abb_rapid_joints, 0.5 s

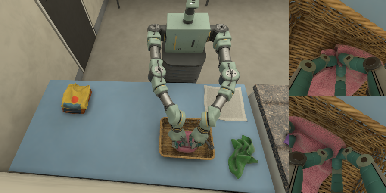R joints 92 -1 -106 31 -102 70 -76, 756 -36 862, 39 11 -91, 3 -99 -11, 1, tips 0 -17 144, 7 -1 146, -3 0 145. L joints 90 6 -97 40 -110 71 -17, 753 61 862, 39 -15 -91, 76 -51 41, 5, tips 0 10 145, 3 -7 145, -13 -1 146. Torso joints 281. Base. Camera 974 -146 1835, -49 -11 -87, -10 99 -7
T_ROB_R: MoveAbsJ [91.7,-1.1,-106.5,31.1,-101.5,70.3,-76.3], vmax, fine, tool0;
T_ROB_R: g_MoveTo 1.4;
T_ROB_R: Set_thumb [0.0,-16.8,144.4];
T_ROB_R: Set_index [6.6,-1.0,145.7];
T_ROB_R: Set_middle [-2.6,-0.1,144.6];
T_ROB_L: MoveAbsJ [89.9,6.2,-97.2,40.0,-110.3,71.4,-17.1], vmax, fine, tool0;
T_ROB_L: g_MoveTo 4.5;
T_ROB_L: Set_thumb [0.0,9.7,145.1];
T_ROB_L: Set_index [3.1,-6.9,144.9];
T_ROB_L: Set_middle [-13.4,-0.9,146.1];
Set_torso [281.1];
Set_base [0.0,0.0,0.0];

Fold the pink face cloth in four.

T_ROB_R: MoveAbsJ [91.3,-0.4,-106.7,32.9,-102.5,67.7,-73.7], vmax, fine, tool0;
T_ROB_R: g_MoveTo 37.8;
T_ROB_R: Set_thumb [0.0,9.9,127.6];
T_ROB_R: Set_index [-30.8,-17.6,110.3];
T_ROB_R: Set_middle [30.8,-17.7,110.1];
T_ROB_L: MoveAbsJ [89.1,6.7,-97.1,41.0,-111.3,69.0,-15.3], vmax, fine, tool0;
T_ROB_L: g_MoveTo 37.8;
T_ROB_L: Set_thumb [0.0,-19.4,123.8];
T_ROB_L: Set_index [-26.4,15.9,112.2];
T_ROB_L: Set_middle [26.1,14.9,110.9];
